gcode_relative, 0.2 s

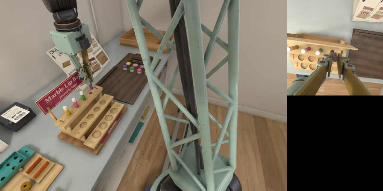R 649 34 1021, 1 -2 -100, 50 -87 2, 14. Base. Head -38 44. Camera 45 160 1443, 57 -44 -70, -61 -79 0

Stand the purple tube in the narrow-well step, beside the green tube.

G91 G1 X-2.9 Y7.6 Z-6.6 A0.0 B0.0 C0.0 S0.0
